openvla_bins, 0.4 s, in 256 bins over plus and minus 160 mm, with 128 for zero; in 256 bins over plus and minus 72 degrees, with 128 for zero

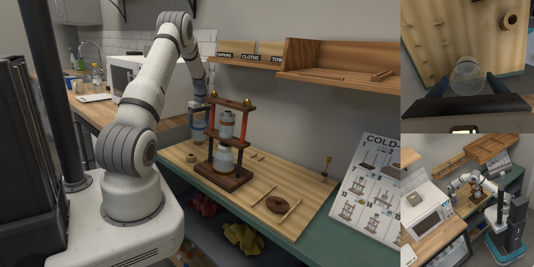R -7 -51 1108, -4 91 40, -79 21 -57, 92. Base. Camera 520, 4 -92 -40

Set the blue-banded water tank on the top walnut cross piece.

128 128 128 128 128 128 146 128 128 128
